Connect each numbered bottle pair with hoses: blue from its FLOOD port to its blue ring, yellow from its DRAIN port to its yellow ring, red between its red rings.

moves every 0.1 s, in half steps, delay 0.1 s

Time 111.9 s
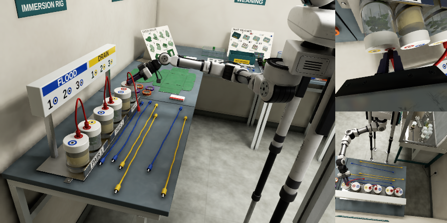C528 R455626562420557483521500402013e591599558

R498558498500498484500
R498556498
R498542498501498488500
R500524498499500494500
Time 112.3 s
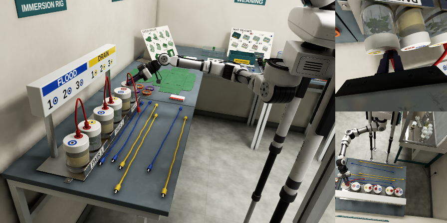C528 R455627562420558483521500402013e590598558

R500510500498500496500
R500498500498500500500
R500496500
hold
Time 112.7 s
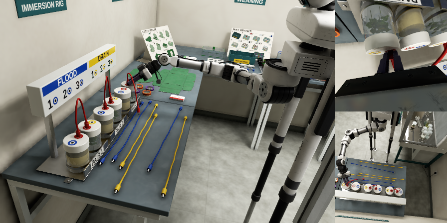C528 R455627562420557482521499402013e591599558

hold
hold
hold
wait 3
R500496500498500500520
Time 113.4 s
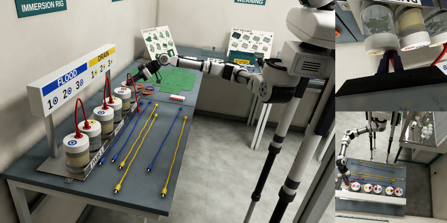C528 R455627562420558482521499402013e591599558

R500498500
R500498500500500502500
R502496500
R512496501
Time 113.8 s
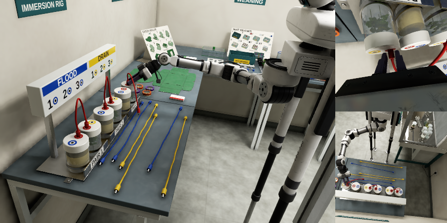C528 R455626562420557482521499402029e591599558

R522490501e521488508
R544480495496500498500
R562474483492502497500
R580480461487504493500
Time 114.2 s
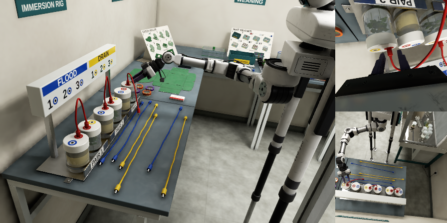C528 R462623562420557481521497402033e596597559

R587496438483508492500e584486508
R583520418479510490500e581486505
R574542405477510489500e566494500
R551560405474510487500e538508498
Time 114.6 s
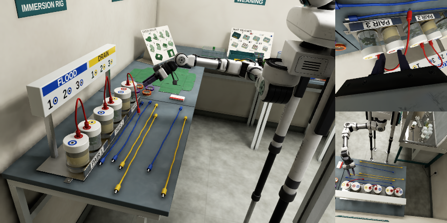C528 R479624548422560479514484402033e613594561

R526568414474510487500e510516497
R498566434478508486500
R481556454481508488500
R475540473485506492500
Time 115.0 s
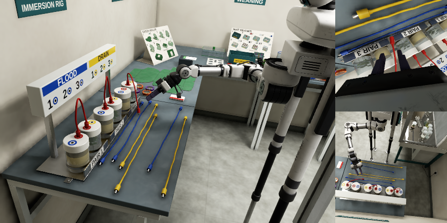C528 R483637532426563475505467406033e617597561

R478526486491504495500
R487512495
R496504498
hold
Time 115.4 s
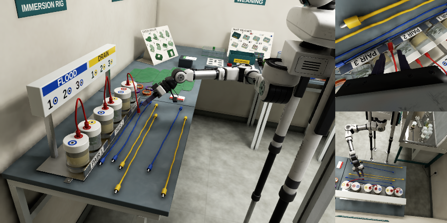C528 R479642529428564473501462408033e611600560

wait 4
R495510495500500498500
R489522489502502496500
R482530486
R480528486502500498500e476502499
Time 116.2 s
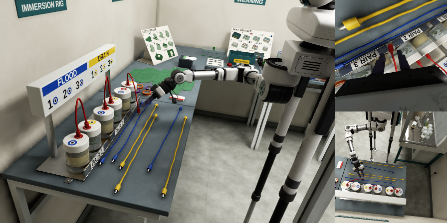C528 R478644528429565474500462407033e609600560

R483522492
R487514495
R494508497
hold
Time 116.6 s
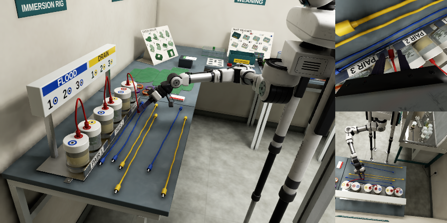C528 R475649526429566474499463407033e605601560

hold
hold
R500500500500500500466
hold
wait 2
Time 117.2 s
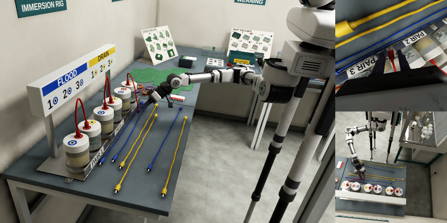C528 R475649526429566474499463407029e604602559

hold
hold
R500494500
R504486500
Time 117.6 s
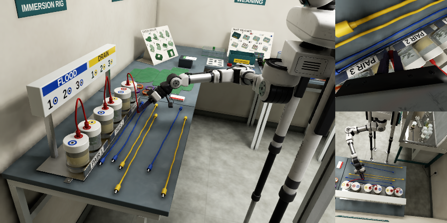C528 R475649526429566474499463407013e604602559

R502470504504502502500
R499450508508506503500
R488428518517510506500e493450507
R475410529523514507500e489438507
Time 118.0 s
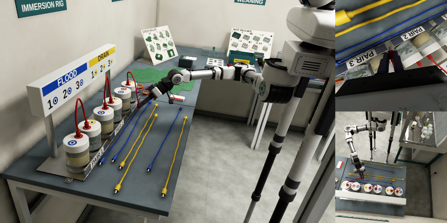C528 R475641527428566479497467406013e605598560

R460404541527516511500e474438503
R448408552532520512500
R438428559531520510500
R434454560527518509500
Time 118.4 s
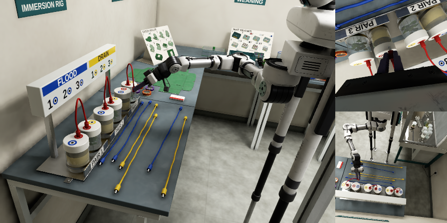C528 R466622537422562502487487402013e600586561

R439482549521514506500e448490490
R450500536515510504500
R464510522
R479514510502502502500
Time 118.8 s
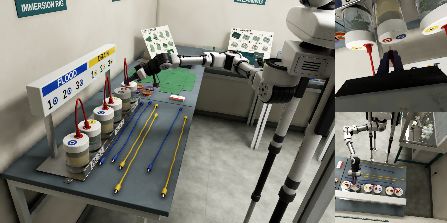C528 R454619546420558517479500402013e589583559

R491512505
R496506500
hold
hold
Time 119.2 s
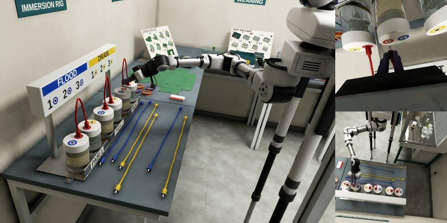C528 R452621547420557518478500402013e587586558

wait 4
R504506502
R506512501
R504516502500500498500
R502516500
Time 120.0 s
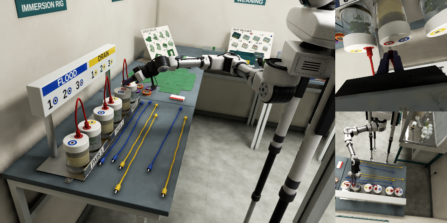C528 R453622547420557518478500402013e587586558

R500518500
R500520500
R500524500500500498500e496504498
R500534500499500494500
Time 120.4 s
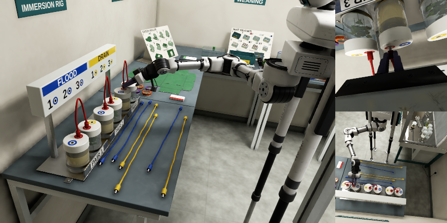C528 R453625547420557518478500402013e587588558

R498544500499500490500
R498552500496500486500
R498558500496500484500
R498556500496500484500
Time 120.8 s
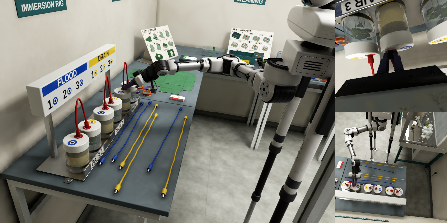C528 R453627547421558518479500402013e587589558

R498558500
R498554500
R498540500497502490500
R500524500497502494500e498494500
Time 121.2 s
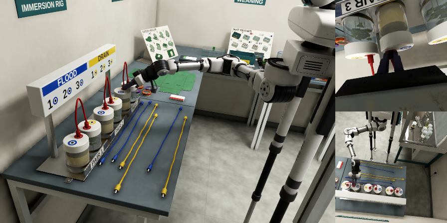C528 R453627547421558517479501402013e586589558

R500510500498502496500e498492500
R500498500500500500500e504494502
R500496500e500498500
R500494500
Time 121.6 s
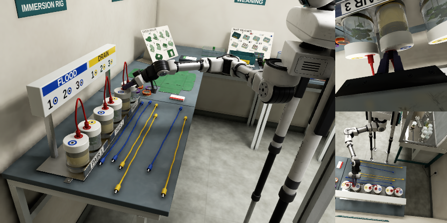C528 R453627547420558518478500402013e587589558

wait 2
R500496500500500502513
hold
R500498500
R502496500
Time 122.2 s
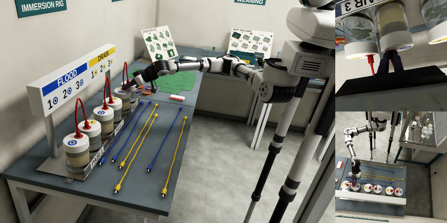C528 R452627547420558518479500402019e587589558

R510498499
R518492496498500500500
R535484486492502499500
R554480476484506500500e543494509
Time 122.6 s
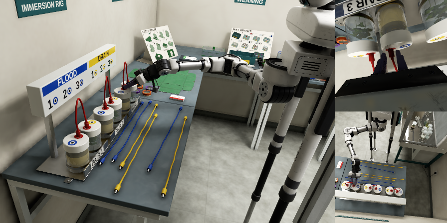C528 R455625546420558517478499402026e589588559

R576480461472510499500e562500513
R593482449460512499500e576514511
R605488433445516496500e586530508
R608494423435520493500e583536502
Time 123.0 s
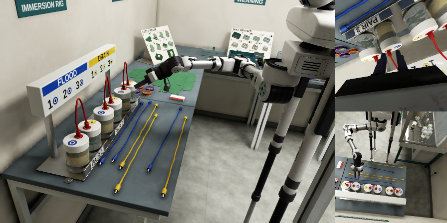C528 R472621537422561509471477407026e601589561

R592504411430524490500e560548497
R567512404430526488500e529554493
R532522392432526484500e487554491
R501530385431526480500e450556488
